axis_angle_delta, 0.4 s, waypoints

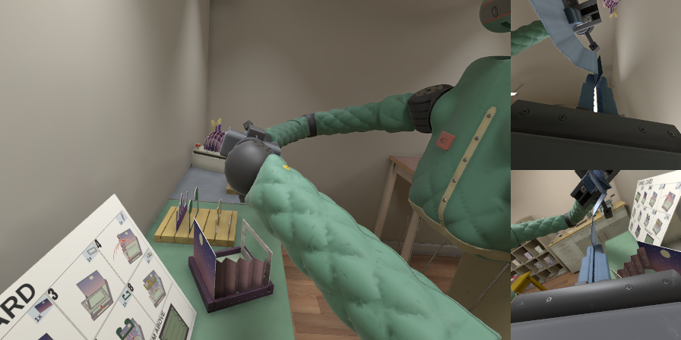R 630 -41 280, 0 100 0, 96 0 -27, 0. L 673 32 365, 0 -100 0, 97 0 26, 7. Camera 694 681 519, -6 -94 -33, -100 3 8

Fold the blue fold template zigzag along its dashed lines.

right position: 0.0 0.0 0.1; rotation: 0.44 -0.89 0.10 1.0
left position: -1.6 0.0 0.0; rotation: -0.13 0.95 -0.30 1.2; gripper: 0.0
